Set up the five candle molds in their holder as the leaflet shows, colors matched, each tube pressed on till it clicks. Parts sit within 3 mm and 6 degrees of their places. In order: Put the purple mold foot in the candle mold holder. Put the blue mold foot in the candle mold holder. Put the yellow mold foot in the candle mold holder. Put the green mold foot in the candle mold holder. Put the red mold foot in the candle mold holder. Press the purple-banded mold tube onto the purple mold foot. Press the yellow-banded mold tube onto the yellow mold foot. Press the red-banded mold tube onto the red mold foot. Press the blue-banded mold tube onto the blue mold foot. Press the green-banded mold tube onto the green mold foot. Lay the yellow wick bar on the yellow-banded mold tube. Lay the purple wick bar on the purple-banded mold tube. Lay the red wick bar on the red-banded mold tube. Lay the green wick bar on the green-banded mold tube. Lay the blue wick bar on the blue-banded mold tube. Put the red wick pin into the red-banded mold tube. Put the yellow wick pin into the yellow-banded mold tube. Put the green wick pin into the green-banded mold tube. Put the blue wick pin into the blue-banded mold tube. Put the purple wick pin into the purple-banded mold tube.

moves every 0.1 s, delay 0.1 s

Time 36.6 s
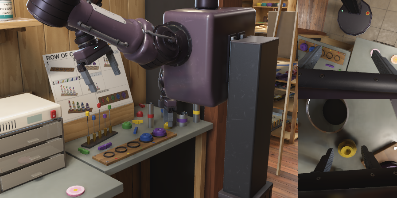C517 R523659668500600500527500404060e582544659 L468573537537593505446526420110e451507457

R501503500500500500500
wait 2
R500499499500500500460
R500499499500500500460
R501499499500500500460
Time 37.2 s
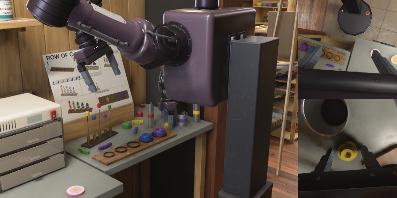C517 R523661668500600500527500404060e581545659 L468573537537593505446526420110e451507457

R501499499
R501499499500500500460
R500499499500500500490
R500499499500500500490
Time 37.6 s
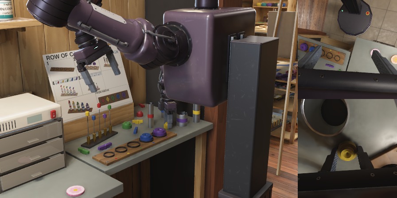C517 R523661668500600500527500404041e581545659 L468573537537593505446526420110e451507457

R501499499500500500490
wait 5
R500483499
R499467497
R494458490e507483500
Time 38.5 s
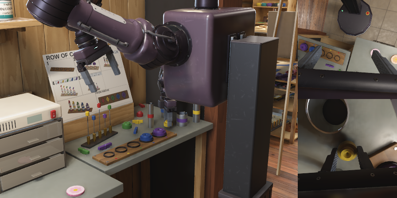C517 R523656668500600500527500404041e582544659 L468573537537593505446526420110e451507457

R487458481e498483501
R478469470
R472484460
R468494456
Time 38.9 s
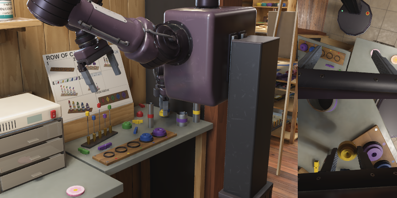C517 R516641658500600500527500404041e583538659 L468573537537593505446526420110e451506457

R468498455e460502500
R469500455e457501497
R469499456
R469499455
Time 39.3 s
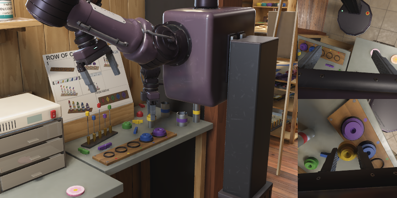C517 R501641639500600500527500404041e567538659 L467573537537593505446526420110e451506457

R469500455
R468500456
R468500456e456506481
R469500456e456505477
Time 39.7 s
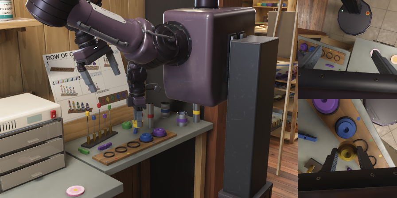C517 R487641620500600500527500404041e548542654 L468573537537593505446526420110e451506457

R470503457e458507474
R473513462e463512473
R479523469
R488526482
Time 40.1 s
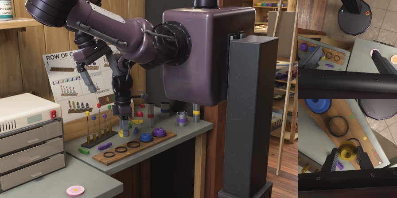C517 R474645602501600500527500404041e530545643 L467573536537593505446526420110e451506457

R496524493
R500514499
R502504501
hold
